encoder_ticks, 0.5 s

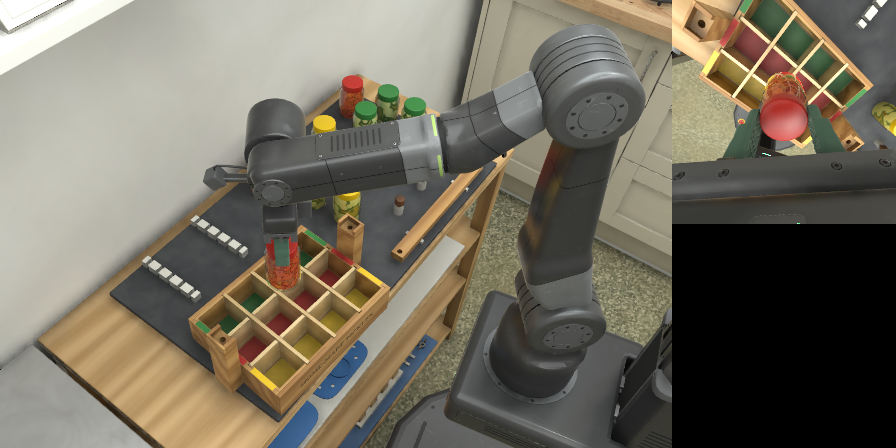R joints -26 19 85 -1 76 -3, 477 128 252, 0 -1 -100, 48 -88 1, 47. Torso joints 426. Base. Camera 158 679 1056, 25 -59 -77, -91 -42 3
1753,2264,3012,2042,2916,2015,47,426,0,0,2048

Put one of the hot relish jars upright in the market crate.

1668,2373,2987,2044,2830,2100,37,426,0,0,2048
